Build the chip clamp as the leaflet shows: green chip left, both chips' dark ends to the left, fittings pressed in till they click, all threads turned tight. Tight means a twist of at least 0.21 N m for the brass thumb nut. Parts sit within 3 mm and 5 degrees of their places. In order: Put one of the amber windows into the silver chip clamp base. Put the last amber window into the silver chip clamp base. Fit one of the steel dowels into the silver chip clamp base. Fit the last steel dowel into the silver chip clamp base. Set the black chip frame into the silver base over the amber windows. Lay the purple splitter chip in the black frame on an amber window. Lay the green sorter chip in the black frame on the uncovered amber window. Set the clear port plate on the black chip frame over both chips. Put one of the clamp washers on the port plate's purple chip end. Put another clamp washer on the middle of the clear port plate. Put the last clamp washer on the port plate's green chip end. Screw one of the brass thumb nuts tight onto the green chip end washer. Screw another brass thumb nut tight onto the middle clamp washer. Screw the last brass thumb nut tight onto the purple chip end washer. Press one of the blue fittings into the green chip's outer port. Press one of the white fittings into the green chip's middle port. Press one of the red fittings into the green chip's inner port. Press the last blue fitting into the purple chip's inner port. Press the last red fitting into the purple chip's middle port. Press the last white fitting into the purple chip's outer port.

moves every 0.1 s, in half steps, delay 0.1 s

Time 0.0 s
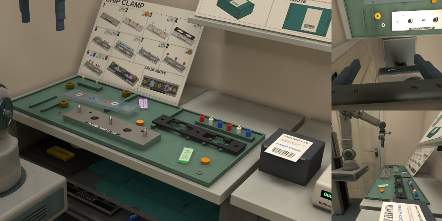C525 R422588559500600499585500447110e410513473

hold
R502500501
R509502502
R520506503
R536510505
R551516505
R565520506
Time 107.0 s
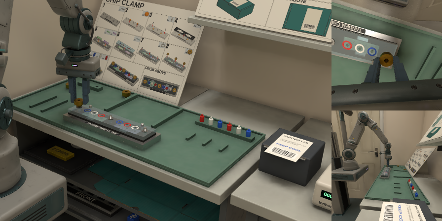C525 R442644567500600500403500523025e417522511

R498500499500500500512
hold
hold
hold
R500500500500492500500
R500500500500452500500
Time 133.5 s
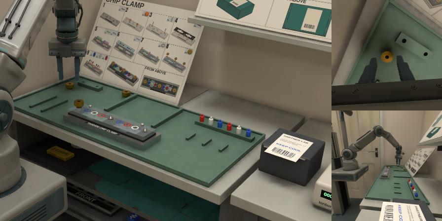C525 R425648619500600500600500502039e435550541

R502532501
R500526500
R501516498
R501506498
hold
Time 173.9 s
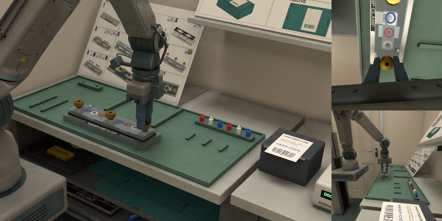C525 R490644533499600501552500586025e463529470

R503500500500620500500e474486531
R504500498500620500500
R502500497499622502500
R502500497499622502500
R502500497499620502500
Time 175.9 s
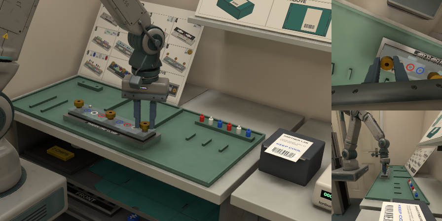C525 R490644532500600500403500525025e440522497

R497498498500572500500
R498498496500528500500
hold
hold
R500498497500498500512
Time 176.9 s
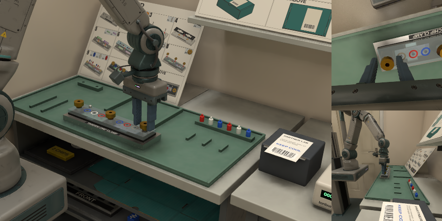C525 R489644532500600500421500561037e439522498

R502500501500384500500
R502500501500384500500
R502500501500384500500
R499500502498382499500
R500500503498382499500e520502477
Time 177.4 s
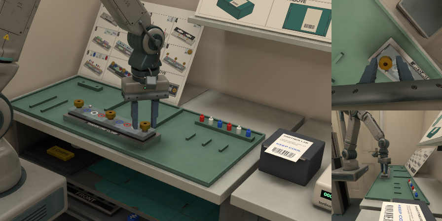C525 R490644532500600500404500472037e442522494

R502500501499384502500
R503498500499384502500
R500500500500384500500
R497500500500384500500
R500500500500384500500
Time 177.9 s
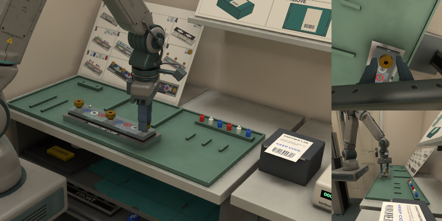C525 R490644533500600500490500401037e447522488

R502500501500382500500
R502500501500382500500
R500500500498384499500e525508474
R500500500498384499500
R500500500499384502500
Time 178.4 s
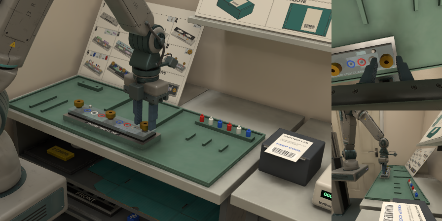C525 R490644533500600500582500443037e452523482

R502500501499384502500
R502500501500384500500
R499500502500384500500
R499500502500384500500
R502500501500382500500e532520464
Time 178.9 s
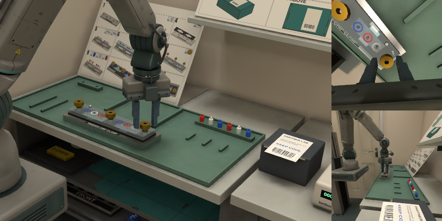C525 R490644533500600500589500545037e458526476

R500500500500382500500
R500500500502384501500
R500500503502384501500
R502500501500384500500e540532463
R502500501501384498500
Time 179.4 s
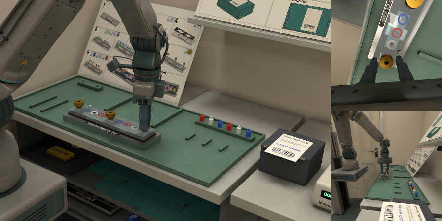C525 R491643533499600500503500600037e467532466

R499500502501384498500
R499500502500392500500
R500500500500430500500
hold
R500500500
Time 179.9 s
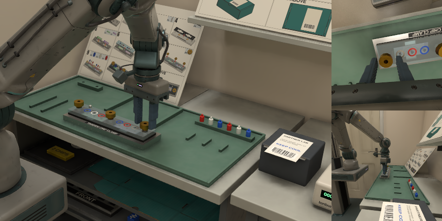C525 R491643533500600500422500562037e476541458

hold
hold
hold
R498500499
R498502496
hold
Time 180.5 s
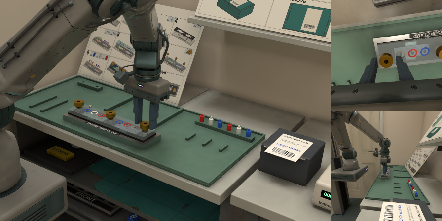C525 R491643533500600500421500561037e476541458

hold
hold
R500500500500500500463
hold
hold
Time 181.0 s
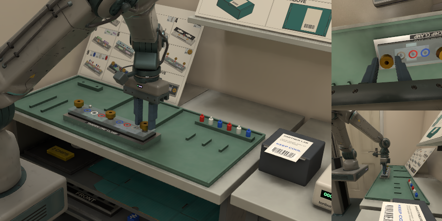C525 R491644533500600500421500561032e476541458

hold
R500500500500526500500
R500500500499574502500
R500500500500608500500e469468532
R500500500500620500500
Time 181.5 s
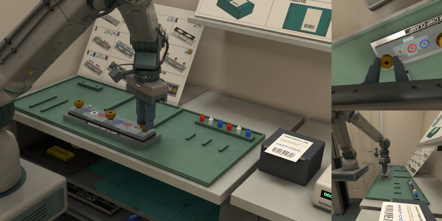C525 R491644533500600500438500578025e474538460

R500500500500622500500
R500500500500624500500
R500500500500624500500
R500500500499622502500
R500500500499622502500e470482533
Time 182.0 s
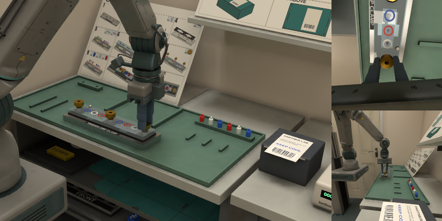C525 R491644533500600500553500585025e463529470

R500500500500622500500
R500500500500622500500
R500500500500622500500
R500500500500622500500
R500500500500622500500e480492523
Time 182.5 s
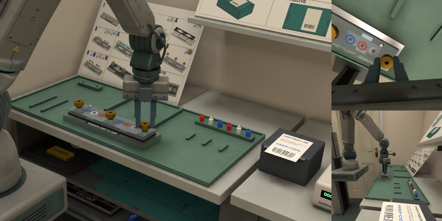C525 R490644533500600500600500501025e455525479

R500500500500622500500
R500500500500622500500
R500500500500622500500
R500500500502622501500
R500500500502622501500
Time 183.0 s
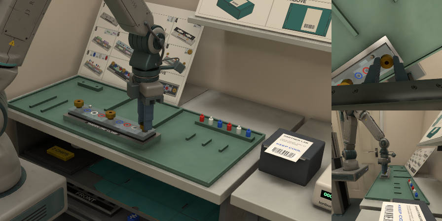C525 R490644533500600500534500406025e449523486

R500500500500622500500
R500500500500622500500e485498516
R500500500501624498500
R500500500501624498500
R500500500501622498500
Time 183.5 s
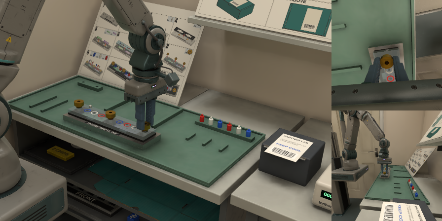C525 R490644533500600500430500429025e445522492

R500500500501622498500
R500500500501622498500
R500500500501622498500e488498513
R498500499501622498500
R498500499501596498500
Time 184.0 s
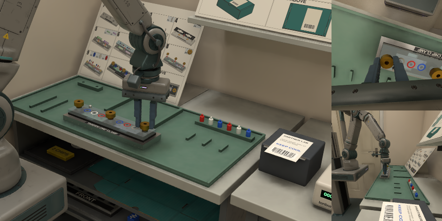C525 R490644533499600500402499522025e441522497

R498500499501548498500
hold
hold
R498500499500498500512
hold
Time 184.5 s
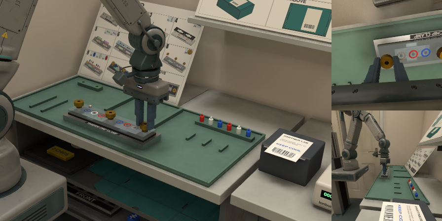C525 R490644533500600500421500561025e439522499

hold
hold
R500498500500492500500
R500498500500452500500
R502500501498410499500
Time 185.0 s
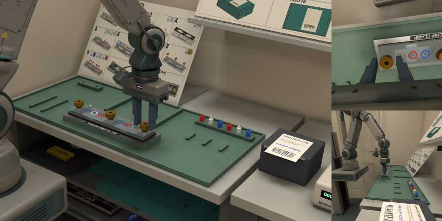C525 R490644533500600500417500556037e439522498

R502500501498388499500
R500500500500384500500
R500500500499384502500
R500500500499384502500
R500500500500382500500e520502477
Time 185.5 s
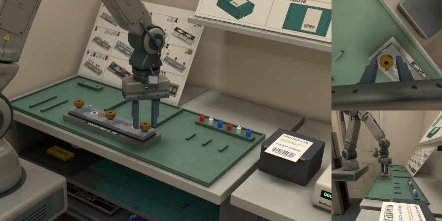C525 R490644533500600500405500469037e442522495

R501500498500382500500
R501500498500384500500
R499500502500384500500
R497500500500384500500
R500500500500384500500e521504476
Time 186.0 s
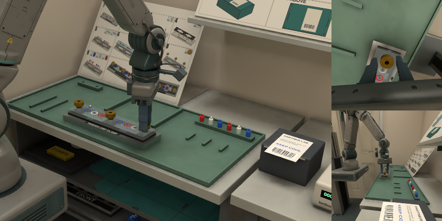C525 R490644533500600500482500402037e447522489

R500500500498384499500
R501500498498384499500
R500500500499384502500
R500500500499384502500
R500500500500384500500e524510471
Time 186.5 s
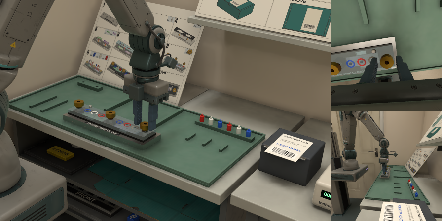C525 R490644533500600500578500437037e452524483

R499500502500384500500
R500500500500384500500
R502500501500382500500
R500500500500382500500
R500500500500384500500
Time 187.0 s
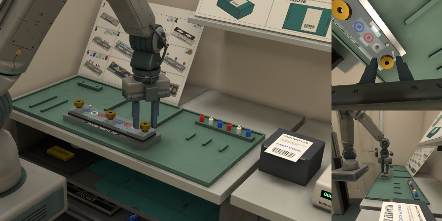C525 R490644533500600500588500548037e458526476

R500500500500384500500e535522464
R500500500500384500500
R500502500500384500500
R499502502500384500500
R499500502500384500500
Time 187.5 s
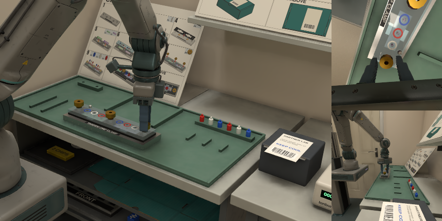C525 R491644533500600500511500599037e467532467

R500500500502384501500e541538458
R500500500502384501500
R500500500500392500500
R500500500500430500500
R500500500500474500500
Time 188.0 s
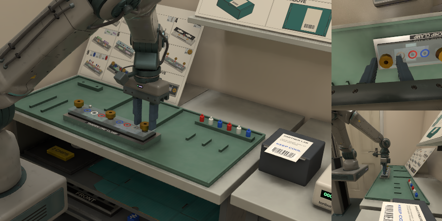C525 R491644533500600500416500554037e476541458

R500500500
hold
hold
hold
R500500497
hold
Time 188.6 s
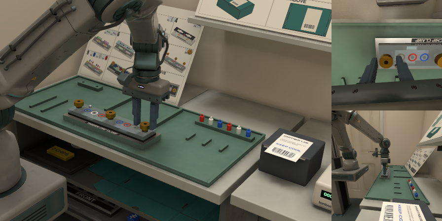C525 R491644533500600500413500550037e477543457

hold
hold
R500500500500500500463
hold
hold
hold
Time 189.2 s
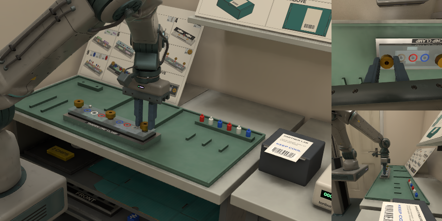C525 R491644532500600500413500550026e477543457

R500500500500526500500
R500500500500574500500
R500500500500610500500e467464530
R500500500500622500500
R500500500500622500500
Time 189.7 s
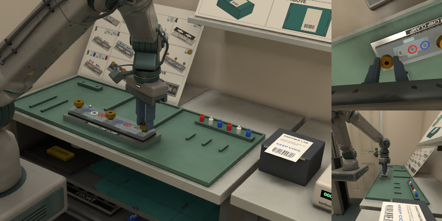C525 R491644533500600500445500583025e473538460

R500500500500622500500
R500500500499622502500
R500500500499622502500e466476535
R500500500500622500500
R500500500498622499500
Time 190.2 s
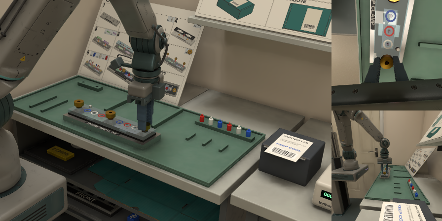C525 R491644533500600501551500586025e463529471

R500500500499622502500
R501500498499622502500
R500500497500622500500e477490528
R500500497500622500500
R498500499500624500500
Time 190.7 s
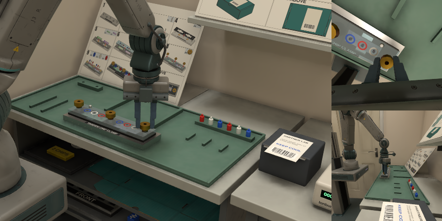C525 R490644533500600500600500492025e455525479

R498500499499624502500
R498500499499622502500
R498500499500622500500
R498500499500622500500e484498518
R498500499502622501500
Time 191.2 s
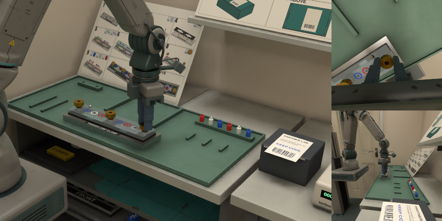C525 R490644533500600500535500406025e449523487

R498500499502622501500
R498500499500622500500
R498500499500622500500
R498500499500622500500
R498500499500622500500
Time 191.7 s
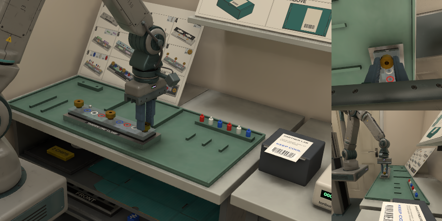C525 R490645533500600500440500420025e444522492

R498500499501622498500e486498515
R498500499501622498500
R498500499501622498500
R498500499500596500500
R498500499500548500500
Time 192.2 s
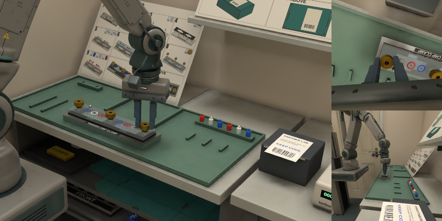C525 R490645533500600500405500530025e440522498

hold
hold
R498500499500500500512
hold
R500500500500490500500
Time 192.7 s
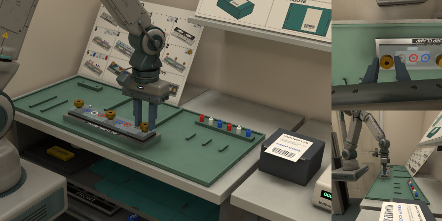C525 R490645533500600500414500550037e439522499

R502500501500450500500
R500500500500410500500
R500500500500388500500
R500500500500384500500
R502500501500384500500e519500474
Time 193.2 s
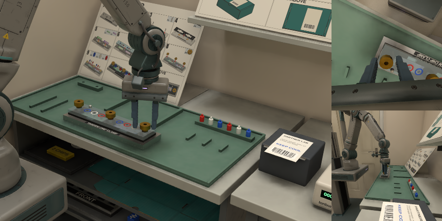C525 R490645533500600500400500508037e441522496

R500500500500382500500
R500500500500382500500
R500500500500384500500
R500500500500384500500
R500500500500384500500
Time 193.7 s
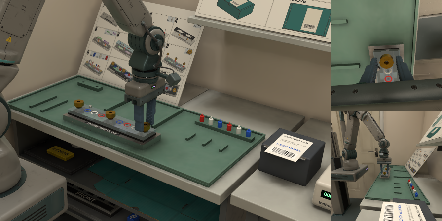C525 R490645533500600500445500416037e446522491

R500500500498384499500
R500500500498384499500e521504476
R500500500499384502500
R501500498499384502500
R500500500500382500500
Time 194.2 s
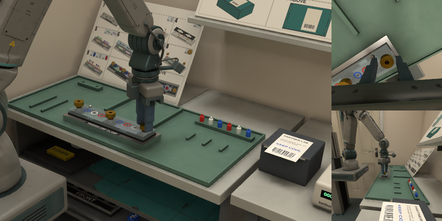C525 R490645533500600500556500417037e451523485

R500500500500382500500
R500500500500384500500
R500500500500384500500e526512469
R500500500500384500500
R500500500500384500500
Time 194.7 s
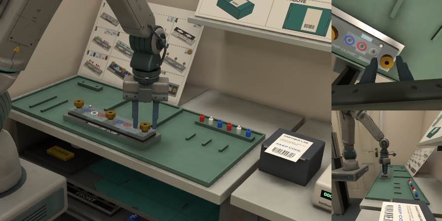C525 R490645533500600500600500510037e456526478

R500500500500384500500
R500500500500384500500
R500500500500384500500e536522462
R499500502500384500500
R500500500500384500500
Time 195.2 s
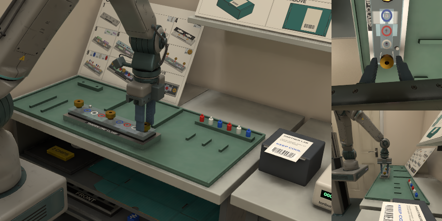C525 R491644533500600500540500592037e464530470

R500502500500382500500
R500502500502382501500
R500500500502384501500
R500500500500384500500e540544463
R499500502500392500500
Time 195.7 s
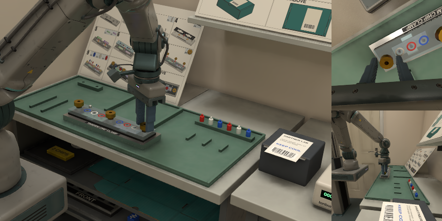C525 R491644533500600500438500579037e474539460

R499500502500432500500
R500500500500474500500
hold
R500500500
R500500500500502500463
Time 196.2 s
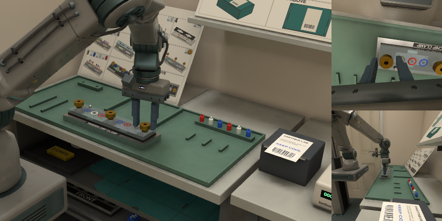C525 R491644533500600500407500537037e479545456

hold
hold
hold
R497500500500508500500
R497500500500548500500
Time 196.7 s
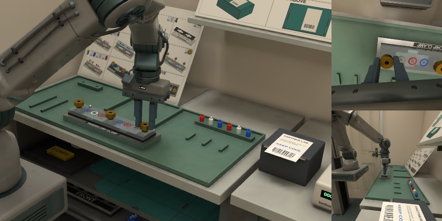C525 R491644533500600500408500538026e479545456

R497500500500592500500
R498500499500616500500
R498500499500622500500
R498500499500622500500e464464535
R498500499500622500500
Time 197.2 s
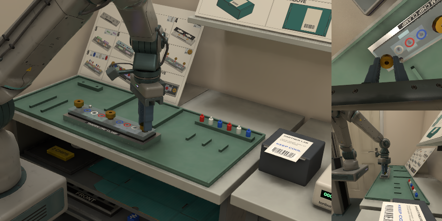C525 R491644533500600500460500592025e471536463

R497500500500622500500
R497500500500622500500
R497500500500620500500
R500500500500620500500e469482532
R500500500500622500500
